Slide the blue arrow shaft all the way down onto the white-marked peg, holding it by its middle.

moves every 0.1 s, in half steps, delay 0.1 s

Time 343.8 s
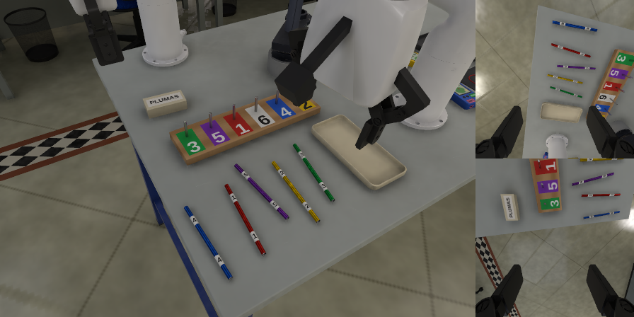C548 R452561356506600498540496408089e437483462 L527569327495600500434497575089e607483397

hold
L493502498500504500500
L481506494500508500500
L468512492500518500500
L460516488500530500496
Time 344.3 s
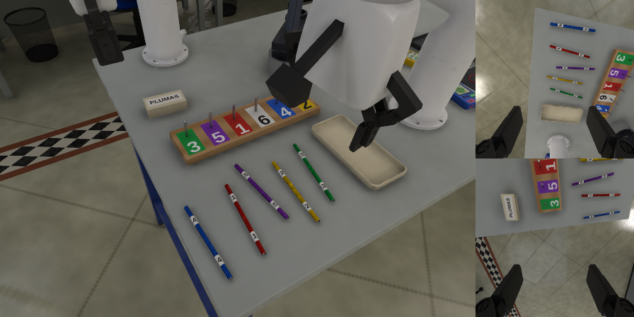C548 R452561356506600498540496408089e437483462 L524570326496600500438497579089e603483395

L457520487499538498500
L457520485499540498491
L456522488500540500500
L456524488500540500493
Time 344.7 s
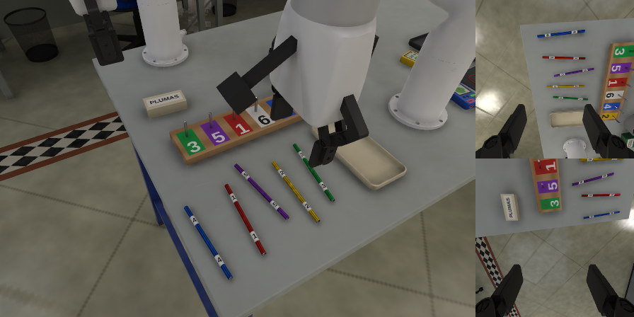C548 R452561356506600498540496408089e437483462 L515574323497600502461497592080e593483391

L457526487498540501500
L457526487498540501489
L459530487498540501500
L457530487499540498488
